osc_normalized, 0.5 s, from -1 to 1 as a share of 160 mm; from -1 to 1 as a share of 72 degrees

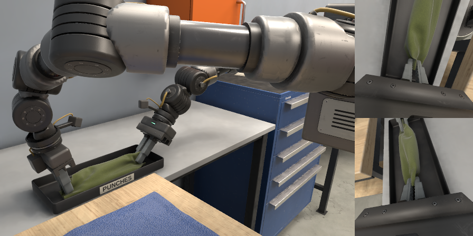R 534 271 874, 6 71 -71, 100 -8 0, 7. L 551 486 874, -1 -24 -97, -100 8 -1, 10. Base. Camera -32 780 1267, 60 -72 -33, -76 -65 3

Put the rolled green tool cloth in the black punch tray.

[0.002, -0.002, -0.001, -0.001, 0.002, -0.001, -0.03, -0.002, 0.003, -0.003, 0.003, 0.006, 0.000, -0.01, 0.000, 0.000, 0.000]
